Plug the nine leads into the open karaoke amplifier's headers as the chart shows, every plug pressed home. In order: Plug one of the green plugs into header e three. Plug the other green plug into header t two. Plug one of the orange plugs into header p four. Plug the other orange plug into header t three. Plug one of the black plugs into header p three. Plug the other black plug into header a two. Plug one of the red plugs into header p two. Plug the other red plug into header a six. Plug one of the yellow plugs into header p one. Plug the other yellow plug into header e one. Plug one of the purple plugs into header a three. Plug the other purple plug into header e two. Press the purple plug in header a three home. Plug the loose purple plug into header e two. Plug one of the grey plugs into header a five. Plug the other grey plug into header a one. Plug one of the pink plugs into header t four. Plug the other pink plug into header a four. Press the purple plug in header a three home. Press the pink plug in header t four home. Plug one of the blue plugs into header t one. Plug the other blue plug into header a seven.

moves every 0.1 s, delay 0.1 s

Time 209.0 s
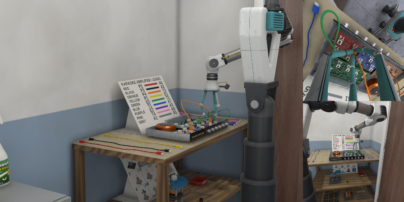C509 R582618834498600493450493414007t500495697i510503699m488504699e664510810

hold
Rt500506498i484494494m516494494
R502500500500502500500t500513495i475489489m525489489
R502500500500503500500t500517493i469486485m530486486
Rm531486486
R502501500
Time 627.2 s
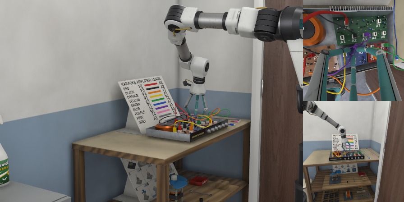C509 R560615818495595530594494534024t500482700i516509700m484509700e533491731

R502511504502514506500t500501499i498499499m502499499
R501511505502513505500t500504499i495497499m505498499
R500508505501509503500t500499501i502501502m498501502
R500505503t500501500i499500500m501499500
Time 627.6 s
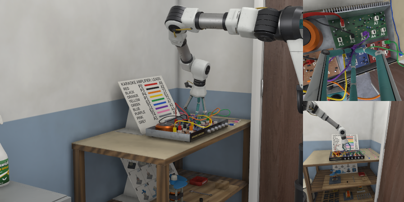C509 R560618820494594533598499522014t500486698i511506698m489506698e534491733

Rt500499501i503502501m497501501
hold
hold
Rt500502500i498499500m502499500
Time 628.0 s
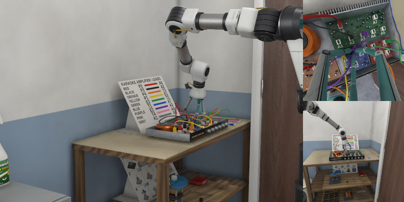C509 R559619821494594534598500518015t500486699i512507699m488506699e535492734

Rt500504500i496498500m504498500
Rt500504500
Rt500504500i496498500m504498500
Rt500504500i496498500m504498500
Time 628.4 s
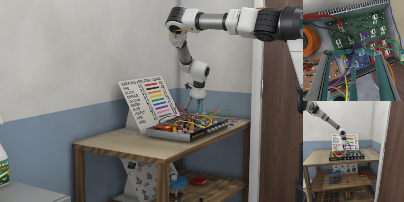C509 R559619821494594534598500518007t500490699i509505699m491505699e535492734

Rt500504500i496498500m504498500
R501499499t500505500i496498500m504498500
Rt500505500i496497500m505497500
Rt500506500i495497500
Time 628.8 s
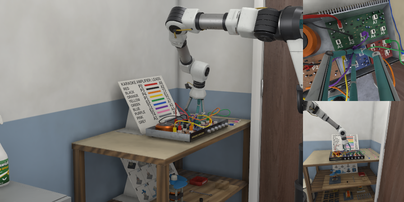C509 R559619821494594534598500518002t500493700i506504700m493504700e535492734

Rt500508499i494496499m502498499
Rt500503498
Rt500509496i491494496m510494496
Rt500511496i489492495m512492495
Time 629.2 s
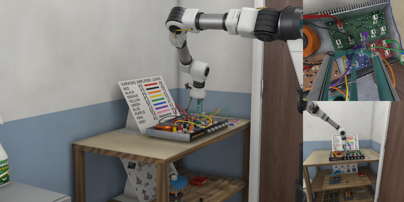C509 R559619821494594534598500518002t500493701i505504701m493504701e535492734

hold
hold
hold
hold
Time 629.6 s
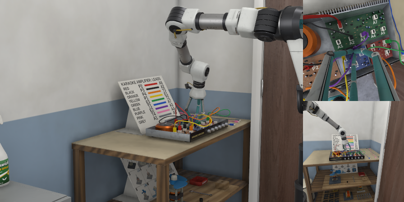C509 R559619821494594534598500518000t500493701i505504701m495504700e535492734

hold
R502497497t500513495i487491494m512492495
R502494496i486491494m513491494
R502491495t500514495
R502489494
R502491495
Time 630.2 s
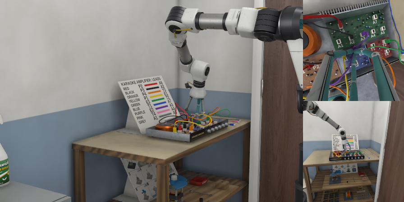C509 R559618820494594534598500518000t500493701i505504701m496504700e534492733

hold
R502497498
hold
hold
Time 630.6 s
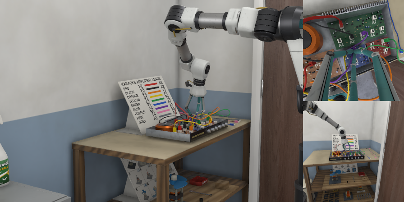C509 R559616819494594534598500518000t500493701i505504701m496504700e534491732

hold
hold
hold
R503495498499502501500
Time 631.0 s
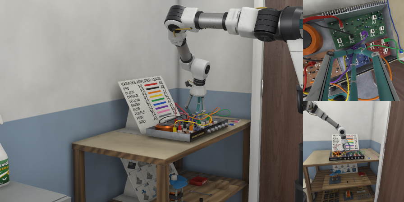C509 R559616819494594534598500518000t500493701i505504701m496504700e534491732

R504491497497504501500
R506487497493509503500
R507485496489514504500
R510485496485520506500
